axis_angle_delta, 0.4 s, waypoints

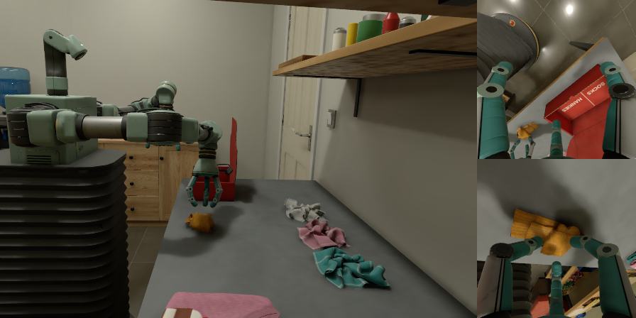R 517 -89 74, -4 -31 -95, -10 -95 31, 50, tips 0 -33 146, 28 16 146, -28 17 147. L 338 331 199, 0 0 -100, 26 97 0, 142, tips 0 82 147, 71 -41 147, -71 -41 147. Base. Camera 526 -1142 443, 9 98 -20, 100 -9 4

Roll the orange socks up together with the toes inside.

right position: -0.5 -4.3 2.3; rotation: 0.99 -0.11 0.05 23.7; thumb: 0.0 0.0 0.0; index: -0.1 0.0 0.0; middle: 0.0 -0.1 0.0
left position: 0.0 0.0 0.0; rotation: 0.91 0.33 0.25 0.1
